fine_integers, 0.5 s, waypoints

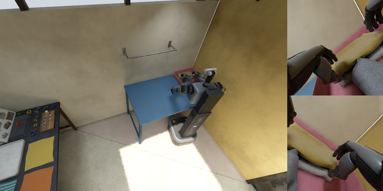R 650 -267 85, 43 1 -91, 90 4 43, 46, tips 17 15 124, 26 78 125, 6 78 125, -15 78 121. L 618 -71 83, 42 1 -91, -90 -4 -42, 45, tips 17 -16 123, 26 -77 124, 6 -77 124, -15 -77 121. Base. Camera -865 968 1469, 64 -15 -75, -18 -98 5
64964,-26707,8458,19405,20153,4419,4573,1723,1541,12357,2634,7772,12493,560,7755,12461,-1534,7775,12101,61768,-7085,8280,-20241,19349,-4417,4512,1696,-1570,12332,2631,-7723,12443,560,-7742,12420,-1532,-7747,12102,0,0,0

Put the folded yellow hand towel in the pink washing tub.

65407,-25478,12836,19482,20237,4311,8334,1718,-518,12365,2872,9878,12504,560,9907,12467,-1676,9834,12111,62209,-6248,12660,-20310,19419,-4298,8347,1692,539,12341,2876,-9905,12456,560,-9913,12428,-1775,-9927,12115,1,0,-2
